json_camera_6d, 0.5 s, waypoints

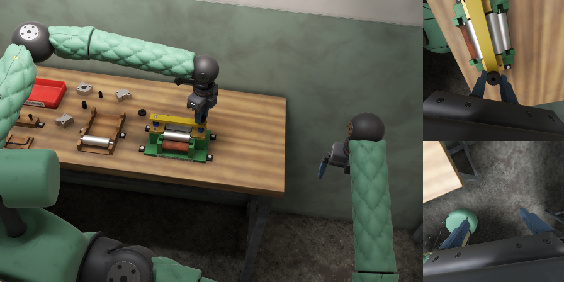R 370 107 1247, -6 65 76, 97 23 -12, 110. L -34 -81 1482, -6 65 76, 57 -60 56, 28. Base. Camera 1228, 6 -65 -76
{"right": {"position": [0.370, 0.107, 1.247], "rotation": [0.250, -0.724, 0.643, 0.966, 0.228, -0.120], "gripper": 0.110}, "left": {"position": [-0.034, -0.081, 1.482], "rotation": [-0.819, -0.467, 0.332, 0.570, -0.601, 0.560], "gripper": 0.028}, "base": [0.000, 0.000, 0.000]}

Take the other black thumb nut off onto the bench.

{"right": {"position": [0.370, 0.107, 1.247], "rotation": [0.250, -0.724, 0.643, 0.966, 0.227, -0.120], "gripper": 0.110}, "left": {"position": [0.002, -0.072, 1.478], "rotation": [-0.375, -0.720, 0.584, 0.925, -0.248, 0.287], "gripper": 0.017}, "base": [0.000, 0.000, 0.000]}
